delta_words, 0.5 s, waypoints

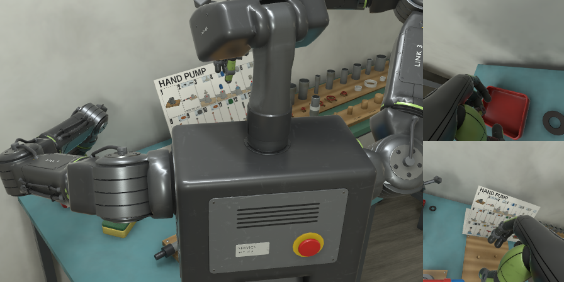R 29 477 1052, -10 99 -8, -22 5 97, 42, tips 15 18 124, 24 75 126, 7 75 125, -10 40 66, -21 40 59. L -369 847 1154, 15 99 -2, 98 -15 -15, 24, tips 16 -20 108, 16 -75 107, 6 -43 74, -10 -40 66, -22 -39 60. Base. Camera 902, 0 53 85, 100 0 0

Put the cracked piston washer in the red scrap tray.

R right 0 tipaway 0 open 1t500500500i500500500r500500500l500500500 L right 21 down 12 away 30 tipaway 3 cw 33 tipleft 4 open 5t500504499i500497500m500500500r500500500l500500500 B500500500
